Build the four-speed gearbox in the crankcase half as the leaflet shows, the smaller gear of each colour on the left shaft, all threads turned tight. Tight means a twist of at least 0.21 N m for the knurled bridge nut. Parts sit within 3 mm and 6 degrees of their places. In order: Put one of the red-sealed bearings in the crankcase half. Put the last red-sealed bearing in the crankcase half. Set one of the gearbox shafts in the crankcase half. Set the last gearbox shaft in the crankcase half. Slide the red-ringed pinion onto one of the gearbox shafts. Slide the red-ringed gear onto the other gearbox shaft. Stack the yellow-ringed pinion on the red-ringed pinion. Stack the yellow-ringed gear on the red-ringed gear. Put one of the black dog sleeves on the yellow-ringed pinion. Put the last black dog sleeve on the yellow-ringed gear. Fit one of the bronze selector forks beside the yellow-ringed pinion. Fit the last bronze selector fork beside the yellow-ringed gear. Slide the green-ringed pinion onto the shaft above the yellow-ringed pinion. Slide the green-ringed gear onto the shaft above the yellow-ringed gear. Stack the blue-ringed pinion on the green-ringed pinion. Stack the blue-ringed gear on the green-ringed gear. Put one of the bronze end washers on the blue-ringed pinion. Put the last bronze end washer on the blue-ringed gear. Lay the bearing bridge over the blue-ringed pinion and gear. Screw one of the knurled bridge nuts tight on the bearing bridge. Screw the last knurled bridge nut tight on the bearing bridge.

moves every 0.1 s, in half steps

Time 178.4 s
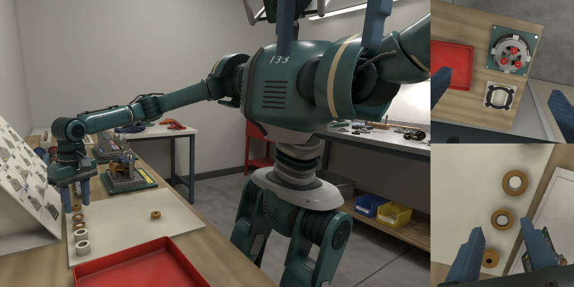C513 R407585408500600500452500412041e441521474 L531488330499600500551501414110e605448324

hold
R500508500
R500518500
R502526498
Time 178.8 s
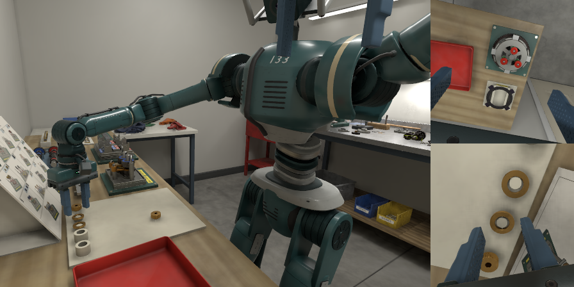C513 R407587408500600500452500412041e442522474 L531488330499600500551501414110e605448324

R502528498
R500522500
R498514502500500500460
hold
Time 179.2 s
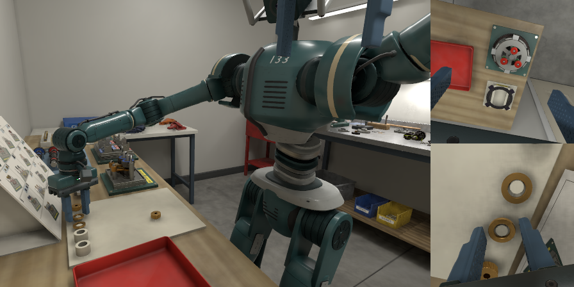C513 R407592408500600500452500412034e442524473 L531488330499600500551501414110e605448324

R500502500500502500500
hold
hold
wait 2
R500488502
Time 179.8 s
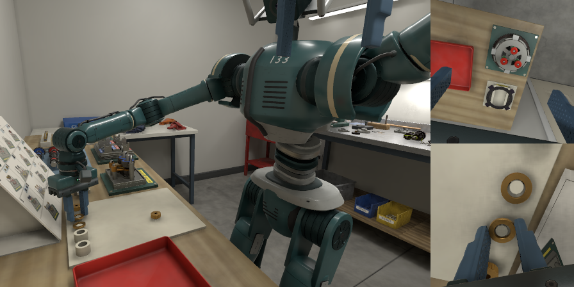C513 R407592408500600500452500412029e442524473 L531488330499600500551501414110e605448324

R502476508
R504464530
R508456556
R511452580e499472586
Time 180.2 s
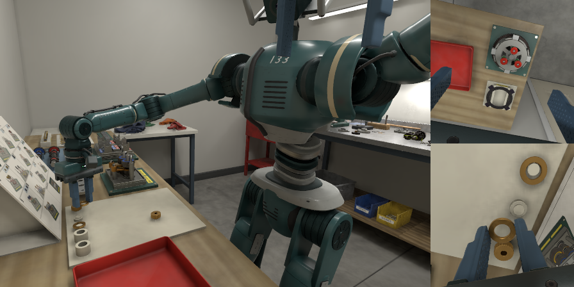C513 R408583416499600500452500412029e442522481 L531488330499600500551501414110e605448324

R513454592e505468594
R515458598
R517460598
R515462600
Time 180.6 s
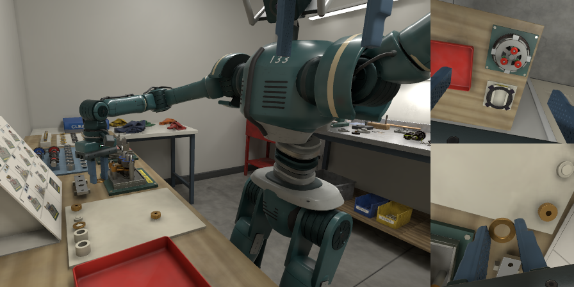C513 R411574437499600500452499412029e444515502 L531488330499600500551501414110e605448324

R513464600
R515464600500498500500
R515466600
R515468602
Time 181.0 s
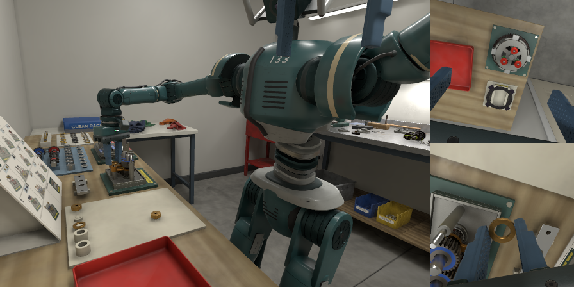C513 R414566458499600500453499412029e453508521 L531488330499600500551501414110e605448324

R515472600
R513476596
R513482586
R509492562
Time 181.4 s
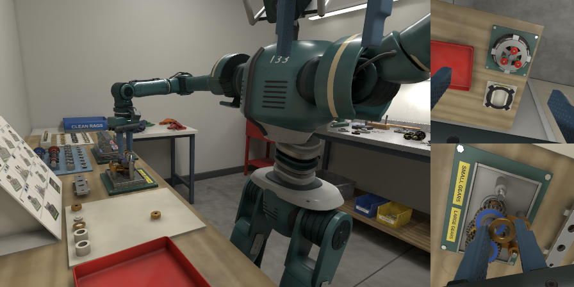C513 R417561478499600500453499412029e465499534 L531488330499600500551501414110e605448324

R504502536
R502506516
hold
R500500500
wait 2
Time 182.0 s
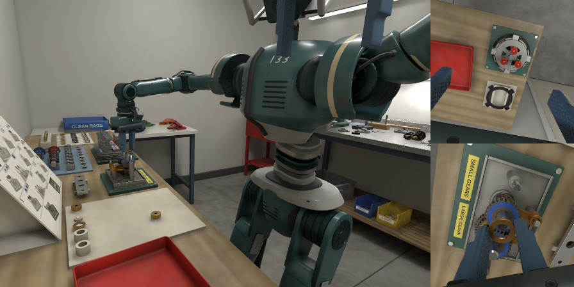C513 R417562481499600500453500412029e468497537 L531488330499600500551501414110e605448324

R498508500
R498518500
R500522500
R500522500
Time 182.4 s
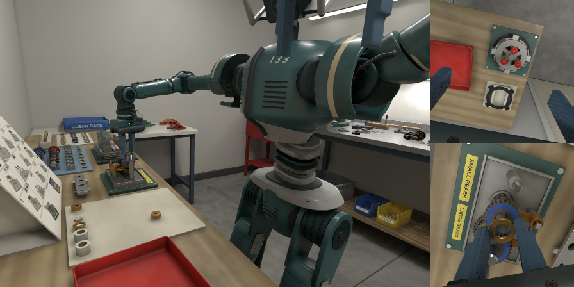C513 R417565481499600500453500412029e467498537 L531488330499600500551501414110e605448324

R500524500
R500526500
R500522498
R500516500
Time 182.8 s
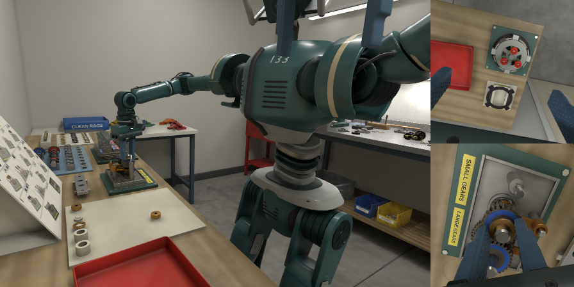C513 R417570481499600500453500412029e467499536 L531488330499600500551501414110e605448324

R500508500
hold
hold
R500498500500500498510
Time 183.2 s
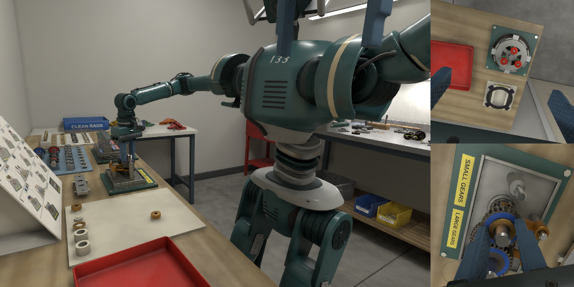C513 R417571481499600500453500412029e467499536 L531488330499600500551501414110e605448324

R500498500500500498507
R500500500500500500500
hold
hold
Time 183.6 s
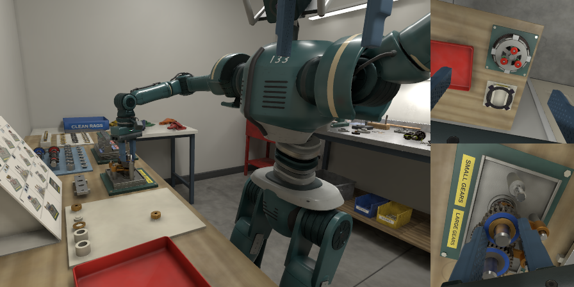C513 R417571481499600500453500412036e467499536 L531488330499600500551501414110e605448324

hold
R500486498500500500505
R500470494
R500456480
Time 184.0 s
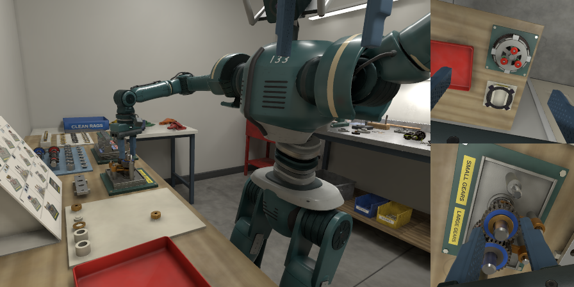C513 R417567480499600500452500412041e467499536 L531488330499600500551501414110e605448324

R498452458
R495460428
R495476404e446524446
R495492392e437530429
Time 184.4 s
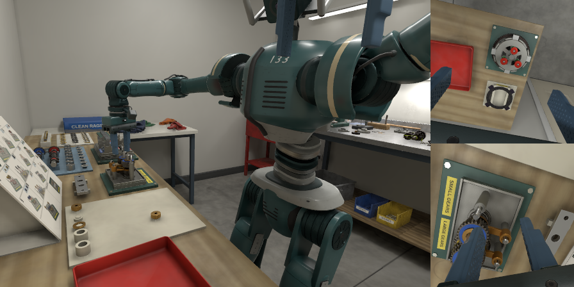C513 R416560464500600500453500412041e459502529 L531488330499600500551501414110e605448324

R493504390
R495516392
R495518392
R495524392
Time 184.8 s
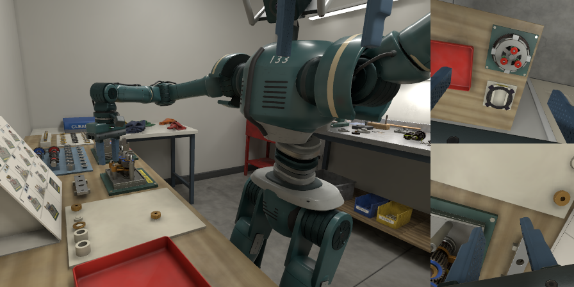C513 R415563440500600500452500412041e447510511 L531488330499600500551501414110e605448324

R495528394
R495532394
R495536394e479520404
R495542398
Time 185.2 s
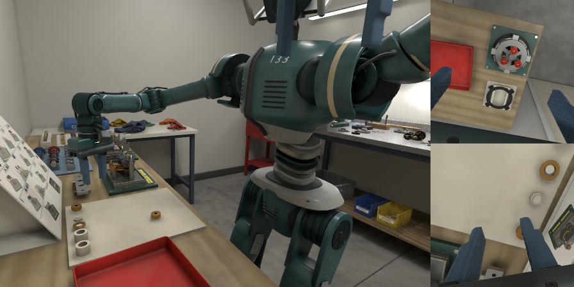C513 R414571418501600500452500412041e441516490 L531488330499600500551501414110e605448324

R493544402
R495552408
R495554422
R496548450
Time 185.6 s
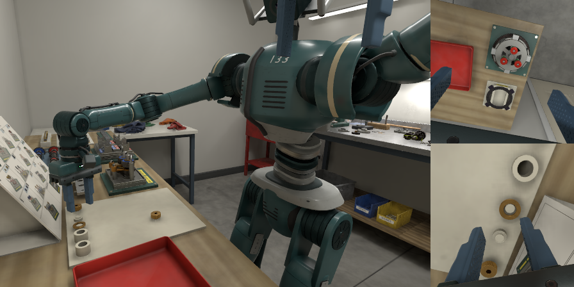C513 R413581399501600500452501412041e441520470 L531488330499600500551501414110e605448324

R498536476
R500520492
hold
hold
hold
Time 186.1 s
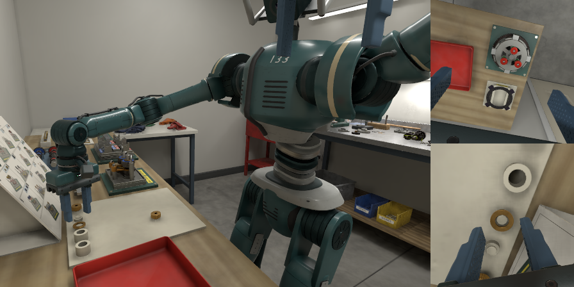C513 R413585398500600500452500412041e442522467 L531488330499600500551501414110e605448324

R500510500
R500520500
R500526500
R500526500
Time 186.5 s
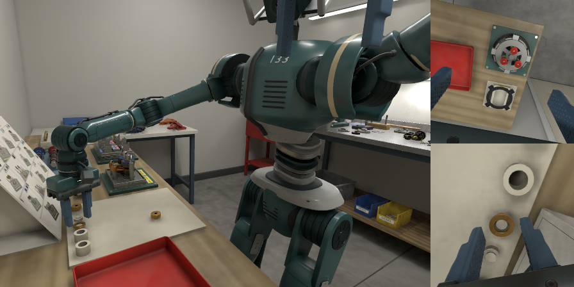C513 R413589398500600500452500412041e443524466 L531488330499600500551501414110e605448324

R500522500
R500514500500500500460
R500506500
hold
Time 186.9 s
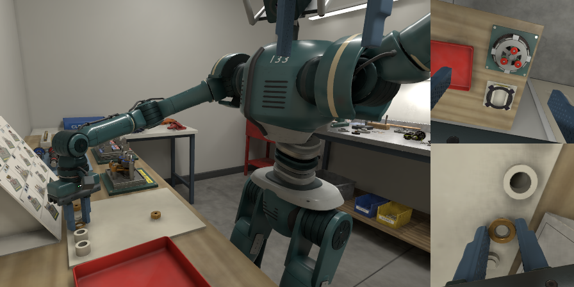C513 R413592398500600500452500412029e444525466 L531488330499600500551501414110e605448324

R500500500500502502500
hold
R500500500500500500500
hold
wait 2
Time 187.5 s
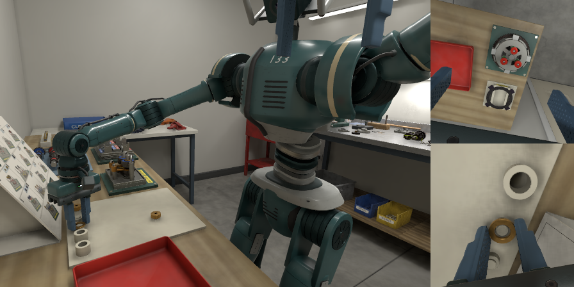C513 R413592398500600500452500412029e444525466 L531488330499600500551501414110e605448324

R500486502
R498470510
R498454536e486476542
R499448564e485470570
